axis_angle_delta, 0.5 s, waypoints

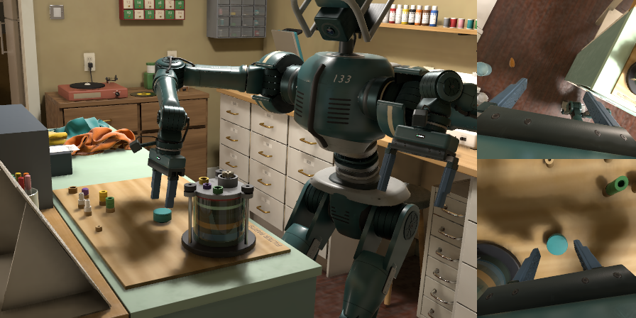R 483 -210 69, 13 -3 -99, -15 -99 1, 66. L 359 407 220, 34 0 -94, 0 -100 0, 110. Base. Camera 1332 928 575, -67 -69 -27, -72 70 2

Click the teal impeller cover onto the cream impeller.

right position: 0.0 0.0 -4.0; rotation: 0.81 0.58 -0.03 0.5; gripper: 6.3
left position: 0.0 0.0 0.0
